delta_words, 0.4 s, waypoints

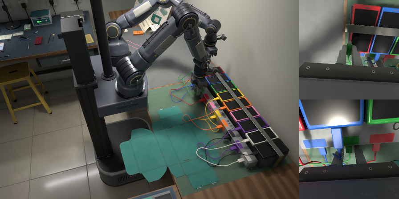R 264 960 1016, 2 100 1, 29 1 -96, 26. L 325 852 1157, -1 100 0, 28 0 -96, 12. Base. Camera 998, -1 71 70, 100 2 0

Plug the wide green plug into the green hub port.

R left 14 up 58 near 19 tipaway 0 L near 1 close 12 B500500500
